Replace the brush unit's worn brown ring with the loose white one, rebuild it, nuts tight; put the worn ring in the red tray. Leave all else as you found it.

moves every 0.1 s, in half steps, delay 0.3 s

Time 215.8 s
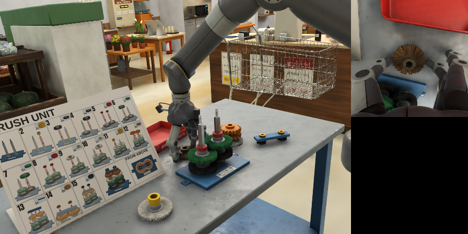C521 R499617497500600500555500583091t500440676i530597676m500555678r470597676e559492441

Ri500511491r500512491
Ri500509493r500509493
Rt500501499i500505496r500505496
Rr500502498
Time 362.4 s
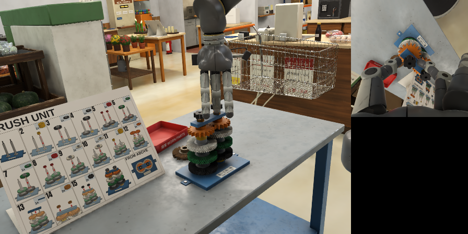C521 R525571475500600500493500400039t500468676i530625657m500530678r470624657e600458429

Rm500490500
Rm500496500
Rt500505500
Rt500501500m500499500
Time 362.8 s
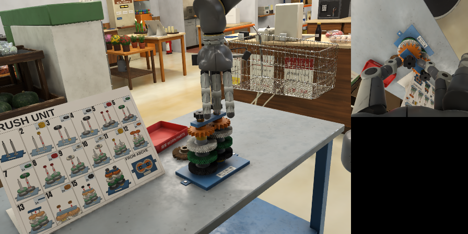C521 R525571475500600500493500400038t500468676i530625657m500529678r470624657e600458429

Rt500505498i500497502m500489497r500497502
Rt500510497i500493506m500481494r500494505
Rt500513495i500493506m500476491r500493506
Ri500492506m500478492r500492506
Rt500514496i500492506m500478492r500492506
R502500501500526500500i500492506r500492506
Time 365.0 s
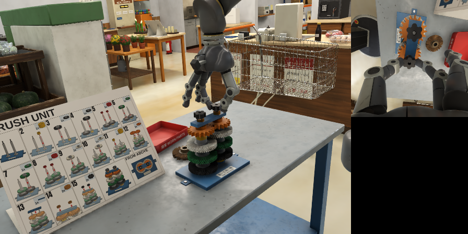C521 R525572475500600500435500576026t500474676i530595676m500523678r470594676e595458422

R500500500500604500500
R500500500501604498500
R500500500500604500500e482508475
R500500500500604500500
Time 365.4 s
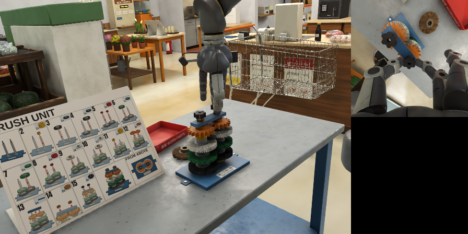C521 R525572476500600500509500600026t500474676i530595676m500523678r470594676e592459418

R500500500500606500500
R500500500500608500500
R500500500500610500500
R500500500501614498500e468522461
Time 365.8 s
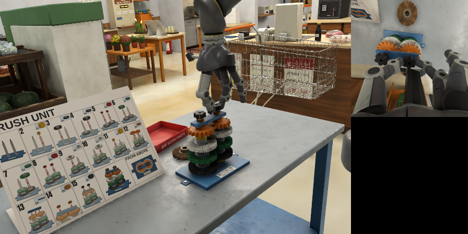C521 R525572476500600500578500563026t500474676i530595676m500523678r470594676e589461412

R500500500501614498500
R500500500500600500500
R500500500500556500500
hold
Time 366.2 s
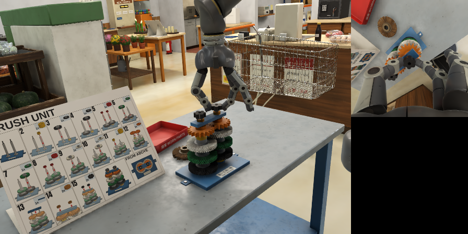C521 R525572475500600500600500493026t500474676i530595676m500523678r470594676e583464405

hold
Rt500512496m500480493
Rt500505498m500491497
Rt500499500m500501500
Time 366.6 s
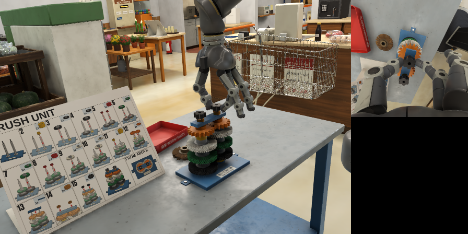C521 R525572475500600500579500439026t500474676i530595676m500523678r470594676e579468400

Rt500498500m500502500
Rt500497500m500503500
Rt500496500m500503500
Rt500495500i500511494m500505500r500512495
Ri500519489r500520489
Rt500498500i500520488r500517491
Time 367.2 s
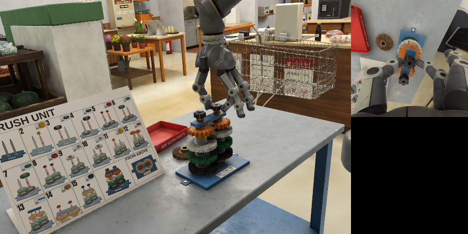C521 R525572475500600500580500440032t500471676i530595676m500526678r470594676e579468400

Ri500518488r500516489
Ri500511492r500513490
R502500501500466500500i500508494r500510492
R502500501500418500500i500504496r500506495
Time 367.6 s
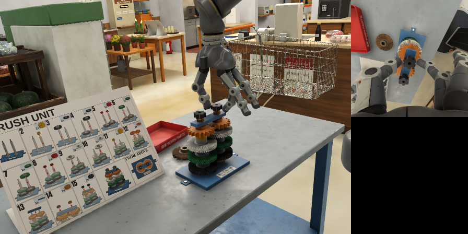C521 R525572475500600500580500440040t500467676i530614665m500530678r470612667e579468400

R502500501499394502500r500503497
R500500500499388502500i500501499
R498500499500388500500r500501499
R498498499500390500500
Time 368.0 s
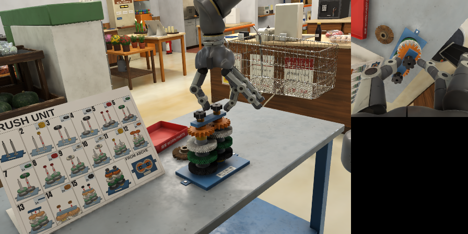C521 R525572476500600500597500476040t500467676i530623658m500531678r470623658e582465404

R500498500500394500500
R502500501500394500500
R500500500500394500500e514492517
R500500500500396500500
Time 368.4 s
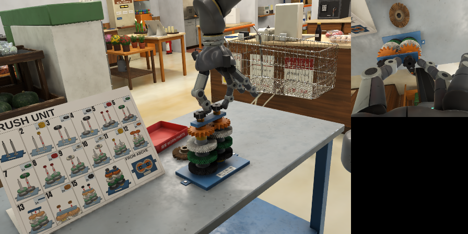C521 R525572475500600500587500549040t500467676i530625657m500531678r470625657e588461412

R501498498500398500500
R502498501499400502500
R500500500498398499500
R500500500498398499500
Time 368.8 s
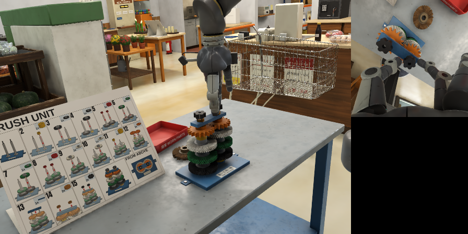C521 R525572475500600501524499597040t500467676i530624657m500531678r470625657e592459417

R500500500500398500500
R502500501500398500500
R501500498500398500500e506500508
R500500500500398500500
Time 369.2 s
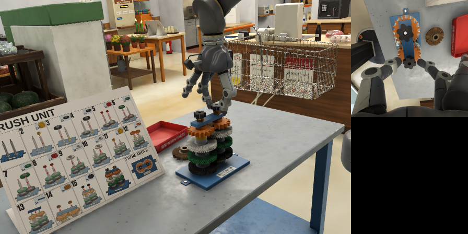C521 R525572475500600500448500585040t500467676i530624657m500531678r470625657e594458421

R500500500500398500500
R500498503500398500500
R502498501500398500500
R500500500500400500500
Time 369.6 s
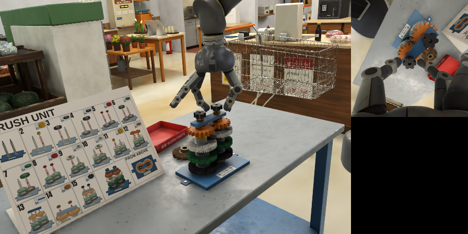C521 R525572475500600500403500523040t500467676i530624657m500531678r470625657e597458423

R500500500500402500500
R500500500498402499500
R500500500498402499500
R500500500500404500500e501500506
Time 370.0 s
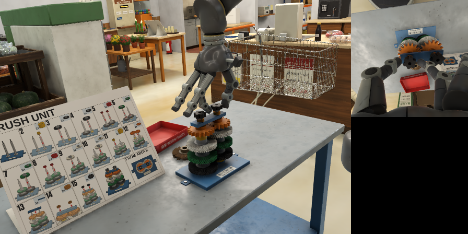C521 R525572476500600500420500440040t500467676i530624657m500531678r470625657e599458427

R500500500500432500500
R500500500500472500500
hold
hold
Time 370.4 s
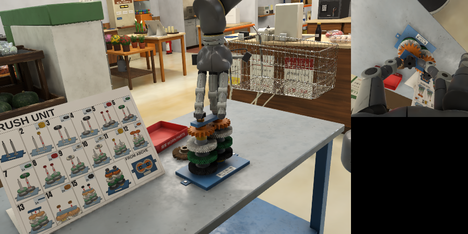C521 R525572475500600500480500402040t500467676i530624657m500531678r470625657e600458429

Rt500502500m500498500
Rt500505500m500495500
Rm500495500
Rt500505500m500495500
Rt500505500m500499500
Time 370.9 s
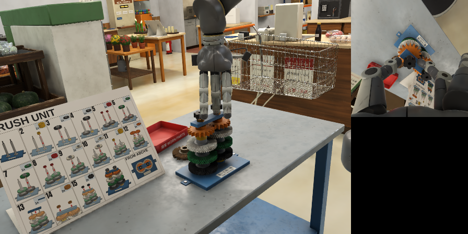C521 R525572476500600500486500401039t500468676i530624657m500530678r470625657e600458429

Rt500501499m500497499
Rt500506498i500497503m500489497r500497503
Rt500511496i500493506m500480493r500493506
Rt500514495i500493506m500477491r500493506
Ri500492506m500478492r500492506
R500498500500502500500t500515495i500492506m500478492r500492506
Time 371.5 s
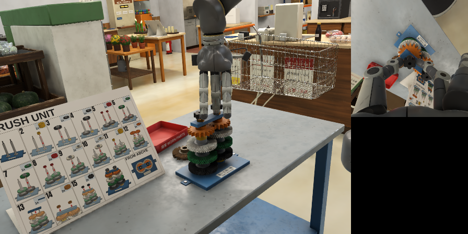C521 R525572476500600500486500401031t500472676i530624657m500526678r470624657e600458429

R500498500500530500500i500492506r500492506
R500498500502570501500i500492505r500492505
R500498500502592501500i500492505r500492505
R500498500500598500500i500493504r500492505
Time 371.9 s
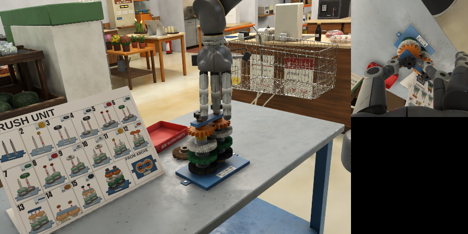C521 R525572475500600500486500401028t500473675i530615665m500525678r470615665e600458429

R500500500500600500500i500492504r500492505
R500500500500600500500r500492504
R500498500500602500500i500494503
R500498500500602500500i500494503r500496502e488502483
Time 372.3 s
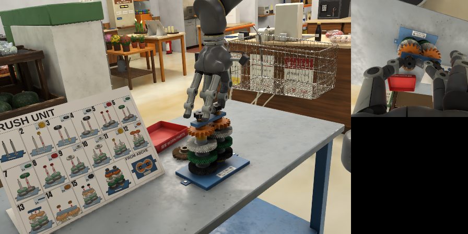C521 R525572475500600500437500422028t500473675i530606671m500525678r470607670e599458427

R502498501500602500500r500496501
R502500501500602500500
R502500501500602500500
R502498501500604500500
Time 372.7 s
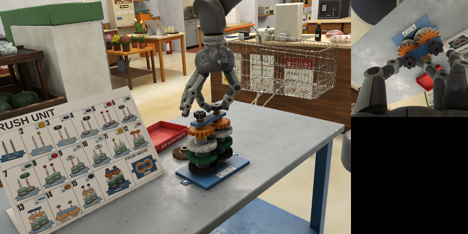C521 R525572475500600500400500499028t500473675i530598675m500525678r470598675e597458425

R500500500500604500500
R502500501500602500500
R502498501500602500500e485504480
R502500501500602500500
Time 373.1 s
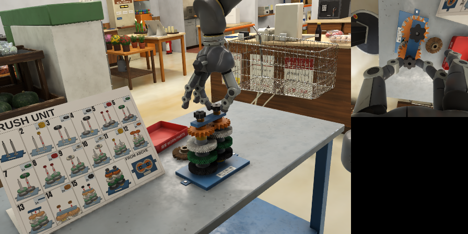C521 R525572475500600500429500570028t500473675i530595676m500525678r470594676e595458422

R502500501500602500500
R502500501500604500500
R502500501500604500500
R502500501500606500500
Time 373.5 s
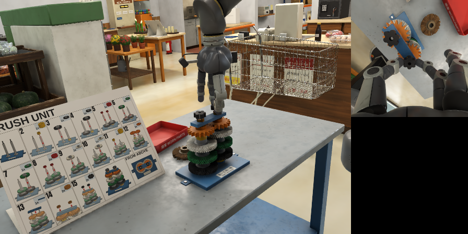C521 R525572475500600500490500599028t500473675i530595676m500525678r470594676e592459418

R502500501500608500500e479512472
R502500501500608500500
R501500498500610500500
R503500500500610500500
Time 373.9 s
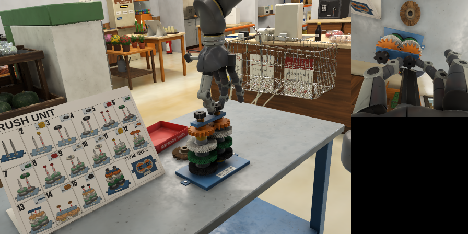C521 R525572475500600500572500569028t500473675i530595676m500525678r470594676e590460414

R500500500500612500500
R500500500500612500500e460528457
R500500500500578500500
R500500500501530498500
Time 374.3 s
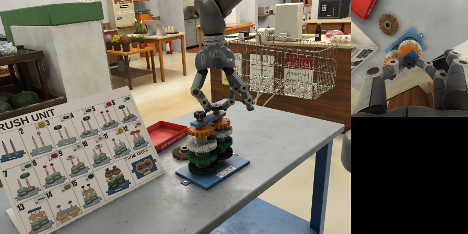C521 R525572476499600500600501493028t500473675i530595676m500524678r470594676e585463407

hold
hold
Rt500509497m500485495
Rt500502499m500496499
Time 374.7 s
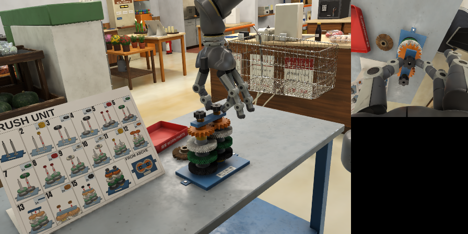C521 R525572476500600500580500440028t500473675i530595676m500525678r470594676e579468400

Rt500499500m500501500
Rt500498500m500502500
Rt500497500m500503500
Rt500497500m500503500
Rt500497500i500504498m500503500r500504498
Ri500514492r500513493
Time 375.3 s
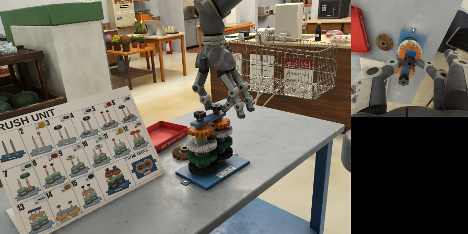C521 R525572476500600500580500440033t500471676i530595676m500527678r470594676e579468400

R500500500500486500500i500519489r500517491
R500500500500444500500t500499500i500519488r500521488
R502498501499404502500i500516489r500514491
R502498501499388502500i500511491r500511492
R500498500500388500500i500507494r500508494
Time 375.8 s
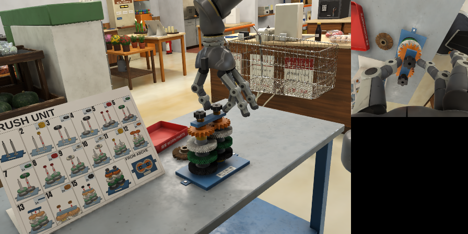C521 R525572475500600501586500449039t500468676i530610668m500530678r470608669e579467401

R500500497500390500500
R500500500500390500500
R502500501500392500500i500501499r500501499
R500498500500394500500
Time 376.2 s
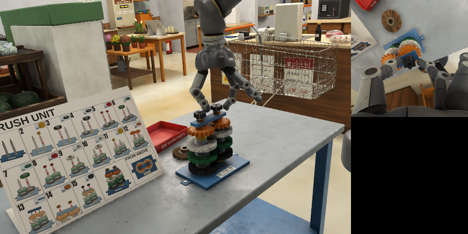C521 R525572476500600500598500519039t500468676i530622659m500530678r470622660e586462409

R500498500500394500500
R502500501500396500500
R500500500500398500500
R501500498500398500500e508498512
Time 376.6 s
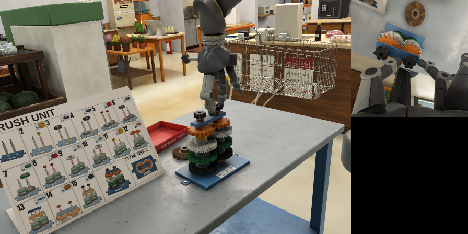C521 R525572475500600500542500591039t500468676i530624657m500530678r470623659e591460416

R500500500498398499500
R500500500498398499500
R502498501500398500500
R503498500500398500500
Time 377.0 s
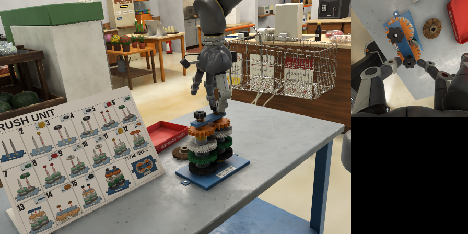C521 R525572475500600500465500594039t500468676i530624657m500530678r470623659e594459419

R500500500500398500500
R499502502500398500500
R500500500500398500500
R500498500500398500500
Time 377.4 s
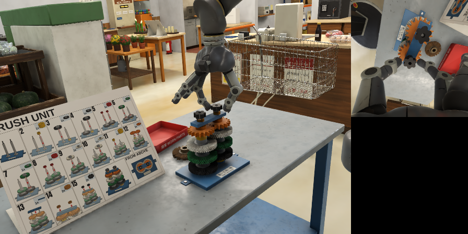C521 R525572475500600500409500541039t500468676i530624657m500530678r470623659e596458423

R500498500500400500500e502500507
R500500500500402500500
R500500500500402500500
R502500501500402500500
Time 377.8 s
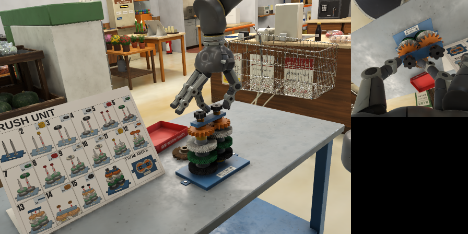C521 R525572475500600500404500473039t500468676i530624657m500530678r470623659e598458426

R502500501498402499500
R500500500500412500500
R500500500500448500500
R500500500
